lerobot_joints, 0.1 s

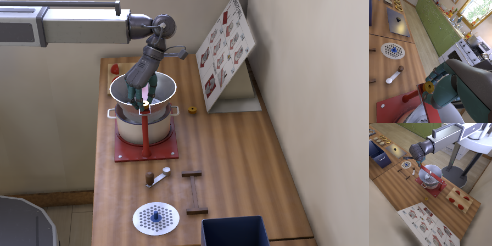R joints 15 91 219 -30 -112 123, 645 -261 200, 1 0 -100, -81 -58 -1, 25, tips 15 28 122, 25 67 123, 7 69 123, -8 29 70, -17 30 59. Torso joints 694. Base. Camera 461 -1678 1142, 17 80 -58, 98 -21 0
{"j1.pos": 15.2, "j2.pos": 90.6, "j3.pos": 219.4, "j4.pos": -30.3, "j5.pos": -112.3, "j6.pos": 123.1, "grip.pos": 27, "thumb_x.pos": 14.5, "thumb_y.pos": 28.4, "thumb_z.pos": 121.8, "index_x.pos": 24.6, "index_y.pos": 66.9, "index_z.pos": 122.8, "middle_x.pos": 6.6, "middle_y.pos": 69.2, "middle_z.pos": 123.3, "ring_x.pos": -7.9, "ring_y.pos": 29.3, "ring_z.pos": 69.6, "little_x.pos": -16.8, "little_y.pos": 29.8, "little_z.pos": 59.3, "t1.pos": 693.6, "forward.pos": 0.0, "left.pos": 0.0, "turn_left.pos": 0.0}

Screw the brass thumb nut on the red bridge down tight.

{"j1.pos": 14.2, "j2.pos": 90.6, "j3.pos": 189.3, "j4.pos": -34.6, "j5.pos": -103.8, "j6.pos": 108.2, "grip.pos": 33, "thumb_x.pos": 15.5, "thumb_y.pos": 23.4, "thumb_z.pos": 121.8, "index_x.pos": 24.6, "index_y.pos": 71.9, "index_z.pos": 122.8, "middle_x.pos": 6.6, "middle_y.pos": 73.2, "middle_z.pos": 123.3, "ring_x.pos": -8.0, "ring_y.pos": 29.4, "ring_z.pos": 69.7, "little_x.pos": -16.7, "little_y.pos": 29.8, "little_z.pos": 59.5, "t1.pos": 693.5, "forward.pos": 0.2, "left.pos": 0.0, "turn_left.pos": 0.0}
